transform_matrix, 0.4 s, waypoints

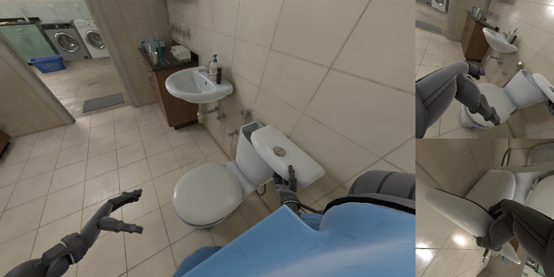R 279 -508 316, 68 -60 42, 35 -24 -91, 37, tips 17 22 123, 26 76 125, 6 77 125, -15 76 121. L 382 88 384, -13 -87 -48, -99 9 10, 96, tips 17 13 122, 29 -106 124, 6 -107 125, -18 -107 121. Head -28 46. Camera 153 -41 853, 62 -33 -72, -47 -88 0
right matrix: -0.639 0.349 0.685 0.279 -0.767 -0.237 -0.596 -0.508 -0.046 -0.907 0.419 0.316; gripper: 0.037; thumb: 0.017 0.022 0.123; index: 0.026 0.076 0.125; middle: 0.006 0.077 0.125; ring: -0.015 0.076 0.121
left matrix: 0.046 -0.991 -0.129 0.382 -0.490 0.090 -0.867 0.088 0.871 0.103 -0.481 0.384; gripper: 0.096; thumb: 0.017 0.013 0.122; index: 0.029 -0.106 0.124; middle: 0.006 -0.107 0.125; ring: -0.018 -0.107 0.121
head: -0.488 0.796

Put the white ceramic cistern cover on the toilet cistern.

right matrix: -0.636 0.397 0.662 0.282 -0.770 -0.266 -0.580 -0.538 -0.054 -0.878 0.475 0.317; gripper: 0.022; thumb: 0.019 0.043 0.118; index: 0.024 0.051 0.120; middle: 0.006 0.060 0.122; ring: -0.015 0.071 0.120
left matrix: 0.044 -0.991 -0.128 0.382 -0.487 0.091 -0.868 0.088 0.872 0.100 -0.479 0.384
head: -0.487 0.797
